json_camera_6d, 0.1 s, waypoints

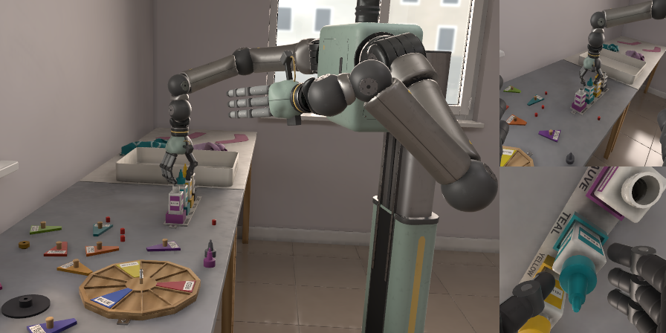R -241 37 1779, -3 97 23, -82 11 -57, 45, tips 0 -33 145, 23 29 147, 0 30 146, -23 29 147. L 29 -144 1155, -50 -6 86, 86 -12 49, 126, tips 0 76 145, 23 -74 147, 0 -74 147, -23 -74 147. Base. Camera 585, 4 -97 -23
{"right": {"position": [-0.241, 0.037, 1.779], "rotation": [0.575, 0.209, -0.791, -0.818, 0.106, -0.566], "gripper": 0.045, "thumb": [0.000, -0.033, 0.145], "index": [0.023, 0.029, 0.147], "middle": [0.000, 0.030, 0.146], "ring": [-0.023, 0.029, 0.147]}, "left": {"position": [0.029, -0.144, 1.155], "rotation": [-0.078, -0.991, -0.109, 0.860, -0.122, 0.495], "gripper": 0.126, "thumb": [0.000, 0.076, 0.145], "index": [0.023, -0.074, 0.147], "middle": [0.000, -0.074, 0.147], "ring": [-0.023, -0.074, 0.147]}, "base": [0.000, 0.000, 0.000]}

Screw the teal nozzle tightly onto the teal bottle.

{"right": {"position": [-0.235, 0.037, 1.779], "rotation": [0.753, 0.178, -0.633, -0.657, 0.154, -0.738], "gripper": 0.044, "thumb": [0.000, -0.031, 0.145], "index": [0.023, 0.030, 0.147], "middle": [0.000, 0.031, 0.147], "ring": [-0.023, 0.028, 0.147]}, "left": {"position": [0.029, -0.144, 1.155], "rotation": [-0.077, -0.991, -0.109, 0.860, -0.121, 0.495], "gripper": 0.126, "thumb": [0.000, 0.076, 0.145], "index": [0.023, -0.074, 0.147], "middle": [0.000, -0.074, 0.147], "ring": [-0.023, -0.074, 0.147]}, "base": [0.000, 0.000, 0.000]}
